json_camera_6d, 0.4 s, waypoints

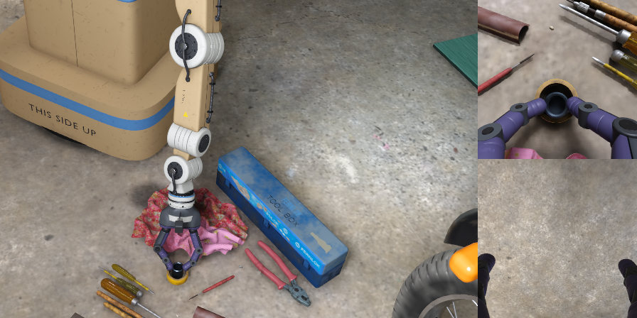R -821 -209 1466, -10 69 72, 90 37 -23, 126, tips 0 -74 146, 0 74 147. L -141 244 1577, -8 96 27, -99 -5 -10, 19, tips 0 17 145, 0 -19 146. Camera 1343, 10 -69 -71
{"right": {"position": [-0.821, -0.209, 1.466], "rotation": [0.421, -0.624, 0.659, 0.902, 0.368, -0.227], "gripper": 0.126, "thumb": [0.000, -0.074, 0.146], "index": [0.000, 0.074, 0.147]}, "left": {"position": [-0.141, 0.244, 1.577], "rotation": [0.079, 0.274, -0.959, -0.994, -0.054, -0.097], "gripper": 0.019, "thumb": [0.000, 0.017, 0.145], "index": [0.000, -0.019, 0.146]}}

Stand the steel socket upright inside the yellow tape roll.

{"right": {"position": [-0.821, -0.209, 1.465], "rotation": [0.420, -0.624, 0.659, 0.902, 0.369, -0.226], "gripper": 0.126, "thumb": [0.000, -0.074, 0.146], "index": [0.000, 0.074, 0.147]}, "left": {"position": [-0.142, 0.245, 1.577], "rotation": [0.077, 0.275, -0.958, -0.994, -0.053, -0.095], "gripper": 0.027, "thumb": [0.000, 0.021, 0.145], "index": [0.000, -0.022, 0.146]}}
